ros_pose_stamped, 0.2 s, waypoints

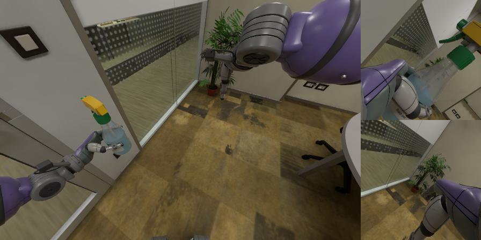R 537 -151 355, 17 -3 -98, 97 -17 17, 96, tips 15 -12 123, 21 105 124, 4 106 126, -12 107 122. L 416 234 202, 34 -93 -14, -94 -34 0, 61, tips 15 -11 124, 21 -89 127, 4 -86 125, -13 -88 121. Base. Head 0 48. Camera 156 -1 589, 67 0 -74, 0 -100 0
right_pose: {position: {x: 0.5371, y: -0.1506, z: 0.3548}, orientation: {x: 0.763, y: 0.640, z: 0.055, w: 0.068}}
right_gripper: {position: 0.0960}
right_thumb: {thumb_x: 0.0148, thumb_y: -0.0122, thumb_z: 0.1230}
right_index: {index_x: 0.0214, index_y: 0.1054, index_z: 0.1243}
right_middle: {middle_x: 0.0040, middle_y: 0.1058, middle_z: 0.1255}
right_ring: {ring_x: -0.0124, ring_y: 0.1066, ring_z: 0.1216}
left_pose: {position: {x: 0.4162, y: 0.2336, z: 0.2018}, orientation: {x: 0.620, y: -0.432, z: 0.536, w: 0.375}}
left_gripper: {position: 0.0612}
left_thumb: {thumb_x: 0.0152, thumb_y: -0.0112, thumb_z: 0.1238}
left_index: {index_x: 0.0205, index_y: -0.0889, index_z: 0.1268}
left_middle: {middle_x: 0.0037, middle_y: -0.0860, middle_z: 0.1249}
left_ring: {ring_x: -0.0130, ring_y: -0.0878, ring_z: 0.1214}
base: {forward: 0.0000, left: 0.0000, turn_left: 0.000}
head: {pan: -0.001, tilt: 0.839}

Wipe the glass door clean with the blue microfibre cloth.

right_pose: {position: {x: 0.5359, y: -0.1498, z: 0.3556}, orientation: {x: 0.763, y: 0.640, z: 0.055, w: 0.069}}
right_thumb: {thumb_x: 0.0148, thumb_y: -0.0124, thumb_z: 0.1232}
right_index: {index_x: 0.0214, index_y: 0.1054, index_z: 0.1246}
right_middle: {middle_x: 0.0037, middle_y: 0.1058, middle_z: 0.1254}
right_ring: {ring_x: -0.0127, ring_y: 0.1064, ring_z: 0.1218}
left_pose: {position: {x: 0.4153, y: 0.2347, z: 0.2027}, orientation: {x: 0.620, y: -0.433, z: 0.536, w: 0.375}}
left_gripper: {position: 0.0464}
left_thumb: {thumb_x: 0.0187, thumb_y: -0.0602, thumb_z: 0.1069}
left_index: {index_x: 0.0205, index_y: -0.0667, index_z: 0.1267}
left_middle: {middle_x: 0.0046, middle_y: -0.0651, middle_z: 0.1201}
left_ring: {ring_x: -0.0121, ring_y: -0.0801, ring_z: 0.1211}
base: {forward: 0.0014, left: -0.0027, turn_left: -0.007}
head: {pan: 0.000, tilt: 0.837}
